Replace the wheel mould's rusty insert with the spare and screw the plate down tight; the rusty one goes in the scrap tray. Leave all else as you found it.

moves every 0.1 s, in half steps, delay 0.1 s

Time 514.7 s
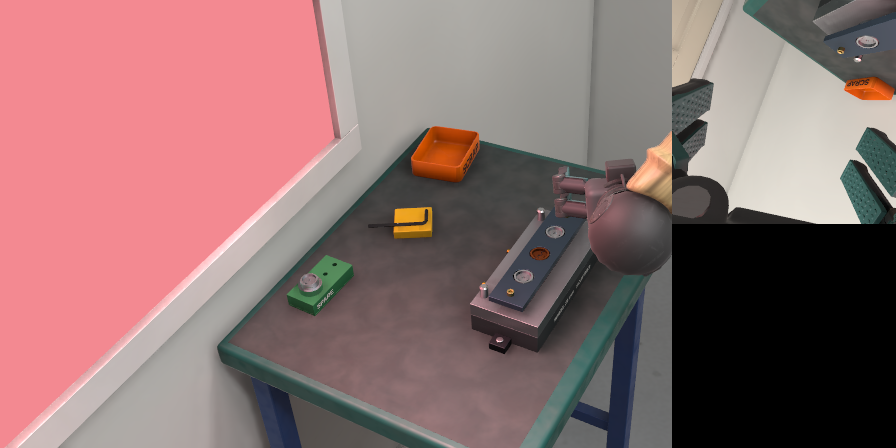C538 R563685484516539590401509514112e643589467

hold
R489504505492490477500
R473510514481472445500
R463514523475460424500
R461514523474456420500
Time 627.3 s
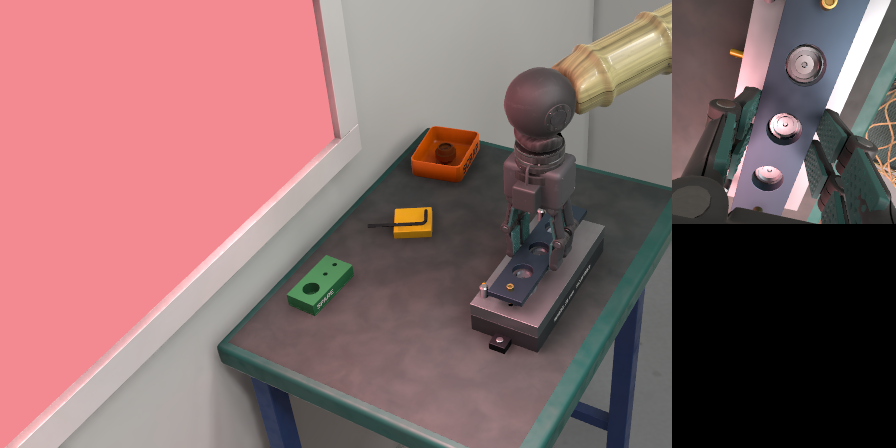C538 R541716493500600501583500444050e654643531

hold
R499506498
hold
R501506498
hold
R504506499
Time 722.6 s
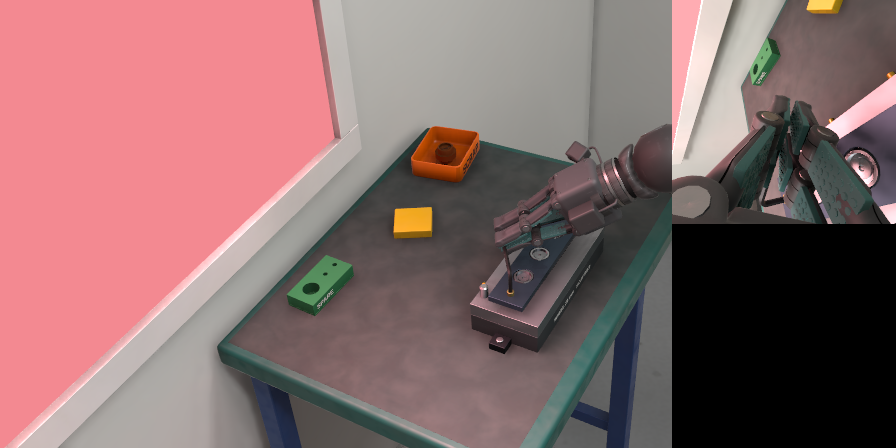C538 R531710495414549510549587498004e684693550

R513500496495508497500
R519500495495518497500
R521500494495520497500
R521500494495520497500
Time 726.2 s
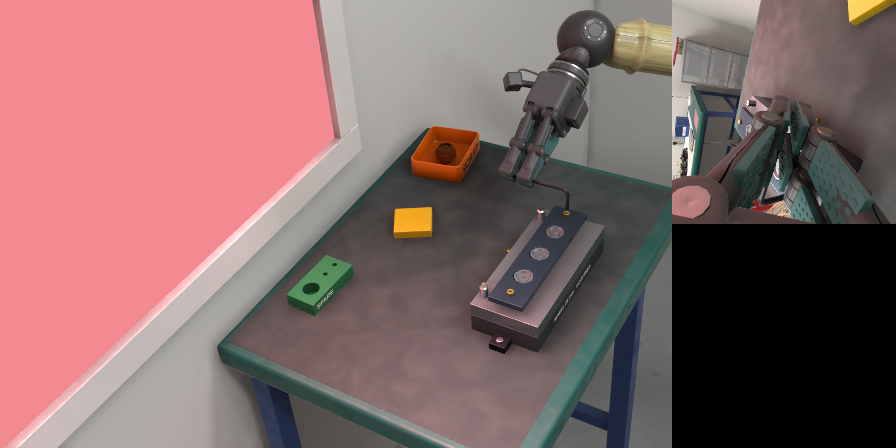C538 R539708526445553435531585543004e687709550

R499508498
R498510501
R500508500
hold
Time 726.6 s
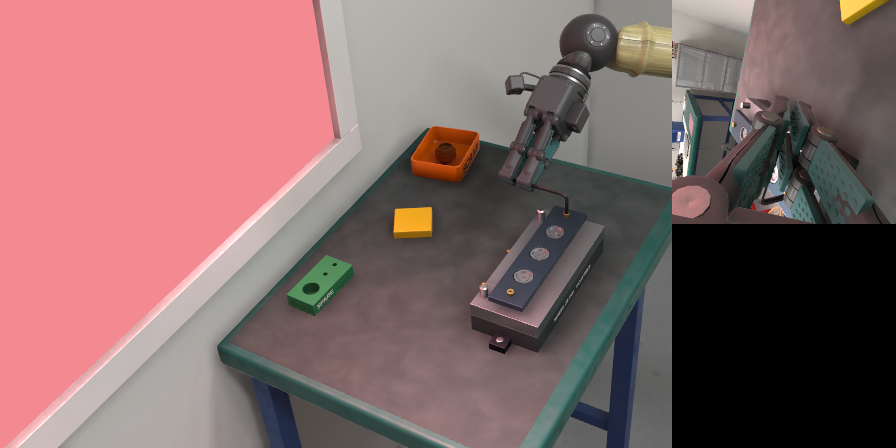C538 R539709526445553436532585543004e687709550

hold
R499496498
R499492498
R499492498
hold
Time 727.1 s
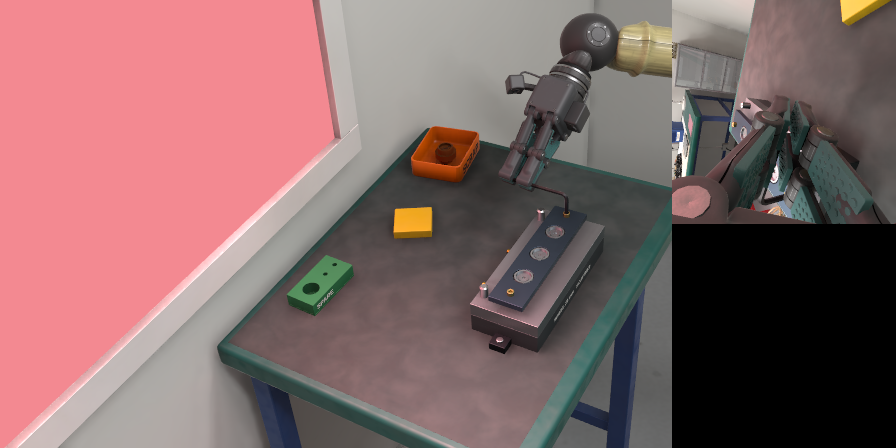C538 R539708526445553436531585543004e687709550

R498498501
hold
hold
R499502498502500499500
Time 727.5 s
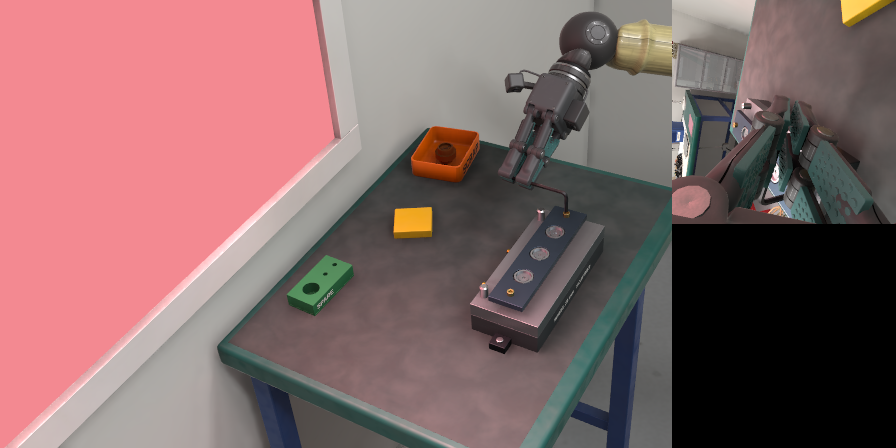C538 R539708526445553436531585543004e687709550

R499504498504500499500
R499506498506500498500
R500506500
R500506500504500499500
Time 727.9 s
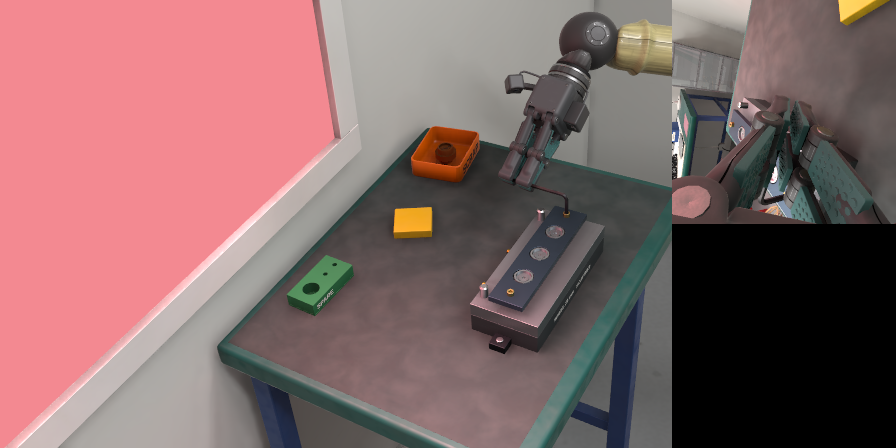C538 R539709526445555437533583545004e687708550

hold
hold
R500498500
R500494500
R500488500
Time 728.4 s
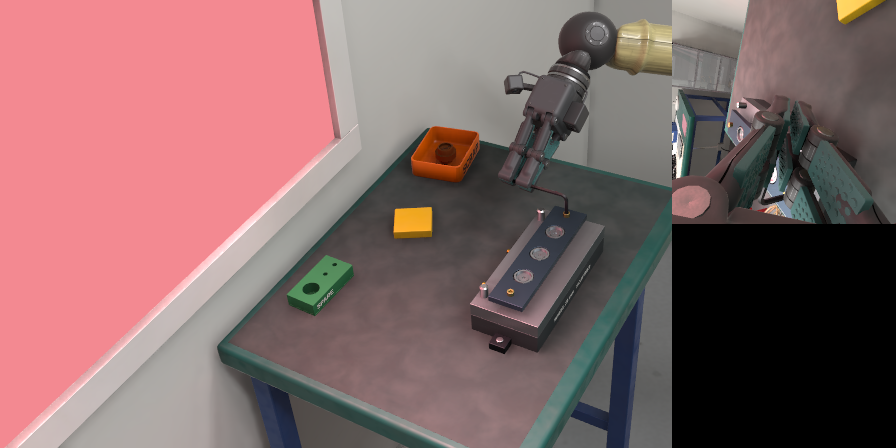C538 R539709526446556438533583546004e687707550

R501486502
R501486502
hold
hold
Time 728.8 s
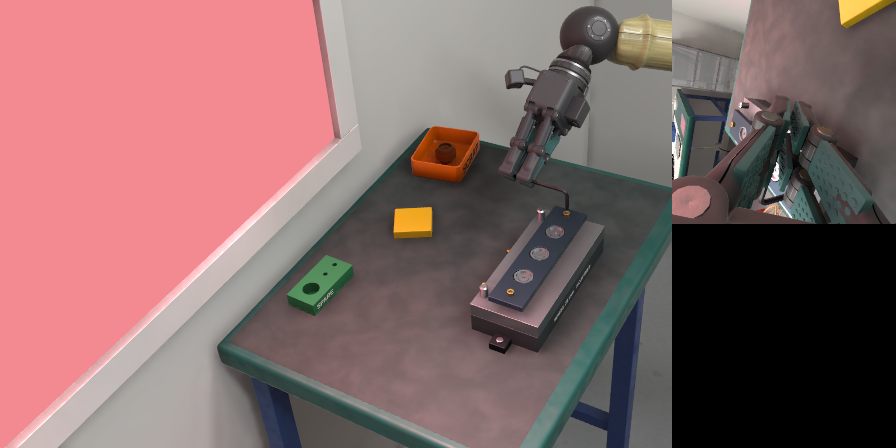C538 R539707526446556438533582546004e686706550

hold
R495508495495492504500
R494514493493488504500
R501512502495504504500
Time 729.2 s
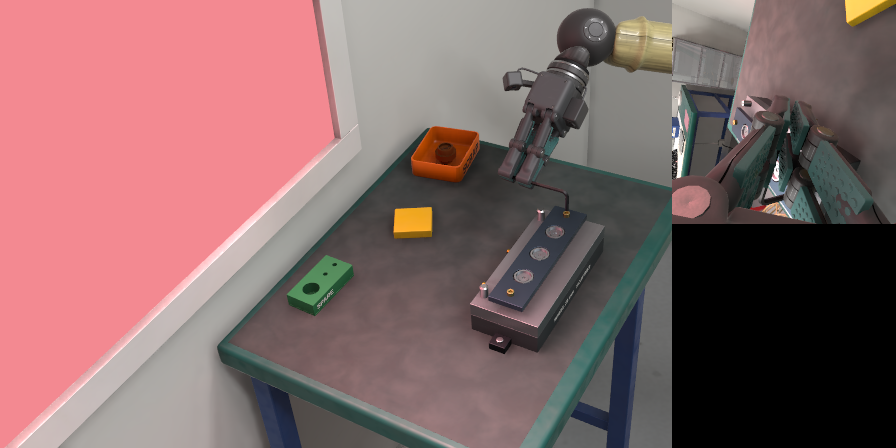C538 R538709526448553434529584545004e684709550

R510502508499520502500
R504500499501504502500
R493502489500484500500
R496504499501496498500
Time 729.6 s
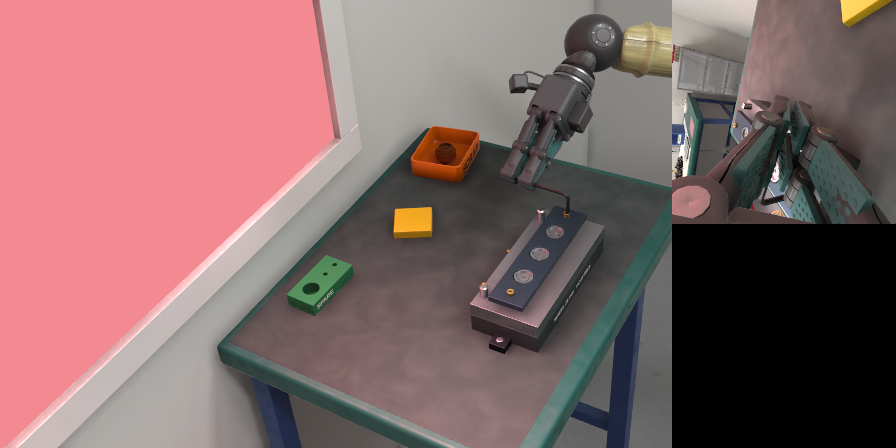C538 R539709526446552434529585543004e686710550

R507500509502516499500
R503496503501504502500
R492500492500482500500
R497500497499496498500
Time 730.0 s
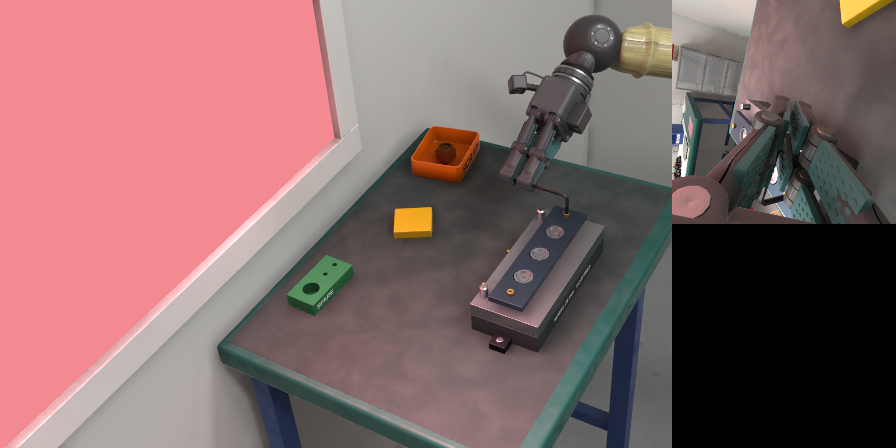C538 R539709526447553433529585544004e685710550

R508498506500520500500
R505496503501506502500
R493500491499480498500
hold
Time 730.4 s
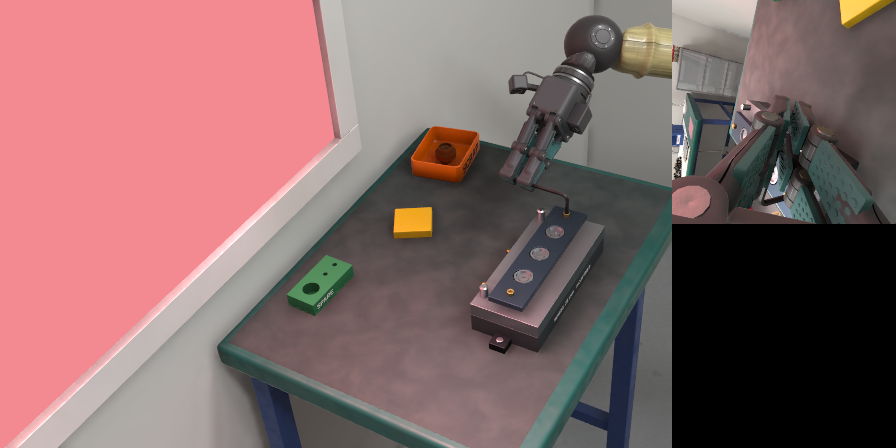C538 R539709526447552433529585544004e685710550

R500500500502500499500
R505500505502510501500
R505504503500508500500
R502502501
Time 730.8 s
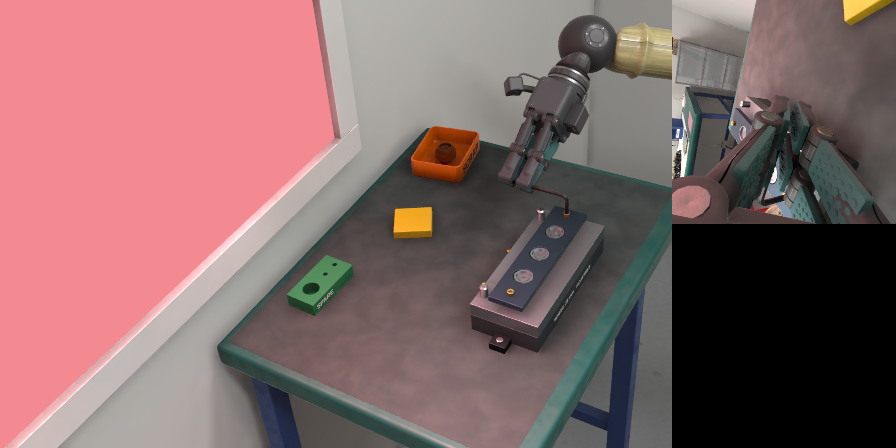C538 R539710526444553436530585543004e687710550

R500502500500500500500
hold
hold
R508500506502516499500
R516500512502530499500
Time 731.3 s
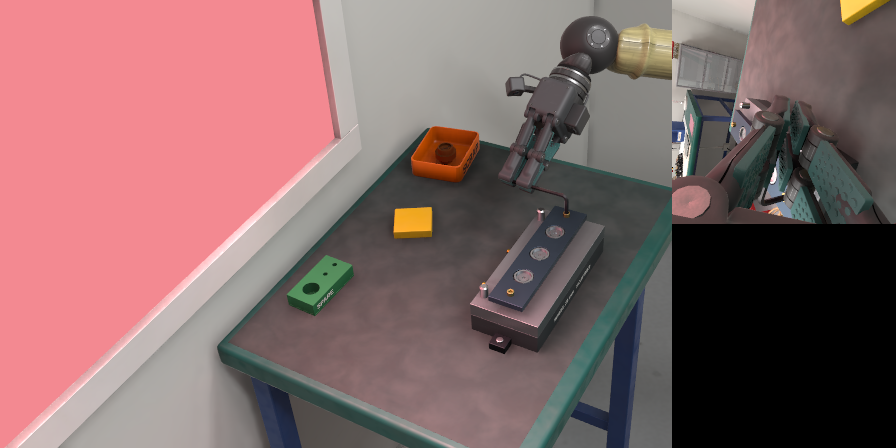C538 R539710526444552436532585542004e690709550

R521500517502536499500
R524502518499538498500
R526502518499540496500
R530502517499540496500
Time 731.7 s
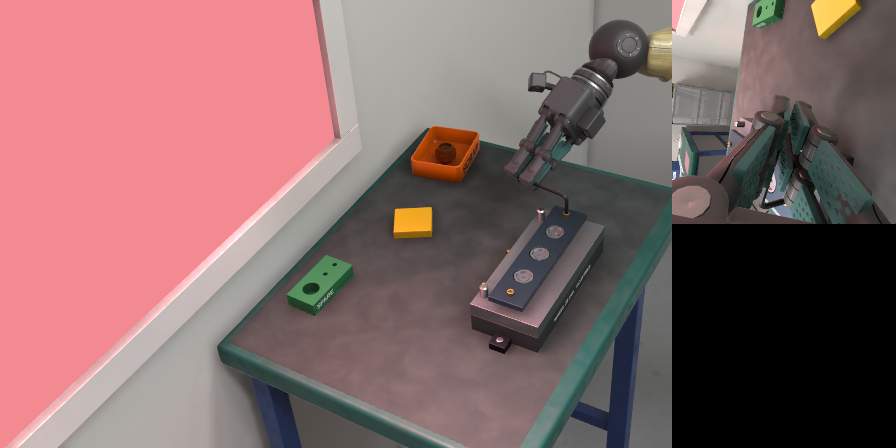C538 R542710529428552454540585534004e703706550

R531502514497538497500
R532502512496536495500
R532502510496536495500
R531500508496534495500
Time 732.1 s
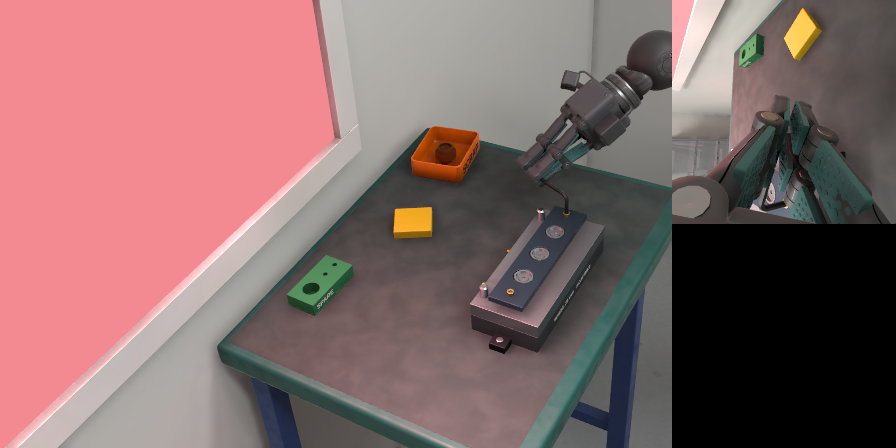C538 R547710531418551476547585521004e715700548

R524500506496520495500
R515500502495506495500
hold
hold
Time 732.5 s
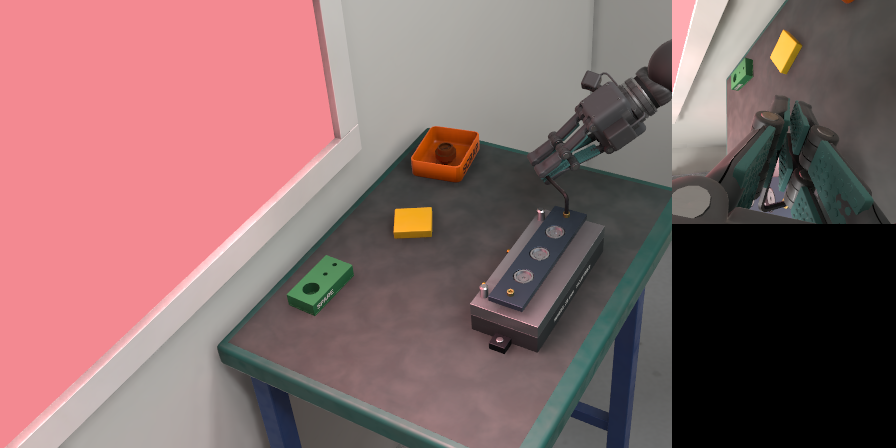C538 R549710532416552486550585515004e718698548

R502498499497490497500
R495500497497478497500
R497498497497482497500
hold
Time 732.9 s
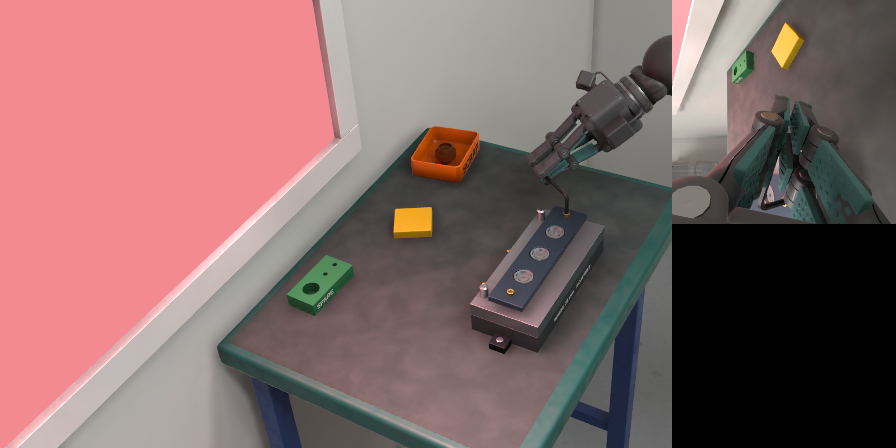C538 R548710532418553478550585518004e715699548

hold
R504498499500498500500
hold
R504496499
